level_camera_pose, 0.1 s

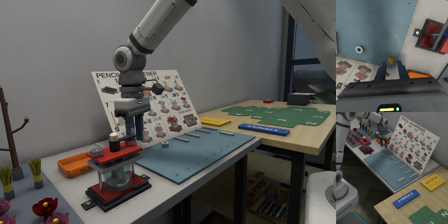R -102 179 553, 0 100 0, -43 -1 -90, 31. Camera 245, -1 19 98, 100 5 0
R474545388500600500457499410031

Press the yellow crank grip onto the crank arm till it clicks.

R475547389500600500457500410031
